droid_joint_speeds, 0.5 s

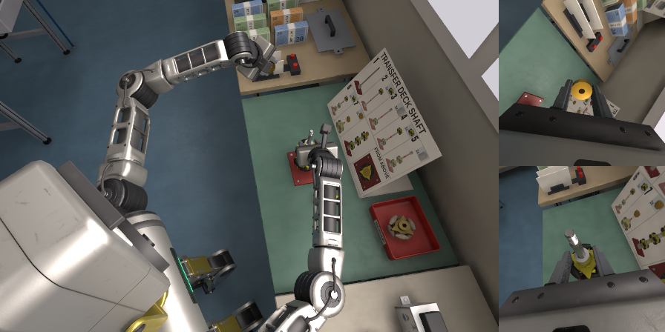R joints 73 -8 -72 49 -102 46 -18, 582 202 175, 31 69 -65, 91 -40 0, 40. L joints 101 63 -88 84 -112 75 124, 584 443 308, 57 23 -79, 79 13 60, 35. Torso joints 404. Base. Camera 237 -134 958, 16 42 -89, 86 -50 -8

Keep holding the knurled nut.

[-0.01, 0.21, -0.03, 0.33, -0.07, 0.03, 0.19, 0.64, 0.00, 0.00, 0.00, 0.00, 0.00, 0.00, 0.00, 0.77, 0.000, 0.000, 0.000, 0.000]
